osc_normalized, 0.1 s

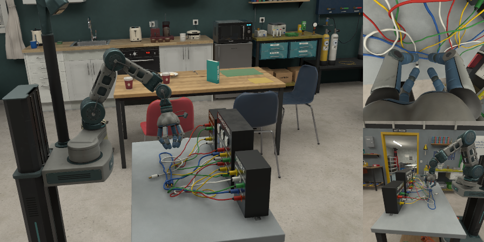R 460 86 142, 8 -38 -92, -45 -84 31, 37, tips 0 -28 157, 28 0 158, 0 28 158, -28 0 158. Base. Camera 348 -1524 862, 9 93 -35, 99 -11 -3

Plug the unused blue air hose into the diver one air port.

[-0.050, -0.127, -0.056, -0.078, -0.037, -0.151, 0.54, 0.000, 0.000, 0.000, 0.000, 0.000, 0.000, 0.000, 0.000, 0.000, 0.000, 0.000, 0.000, 0.000, 0.000, 0.000]
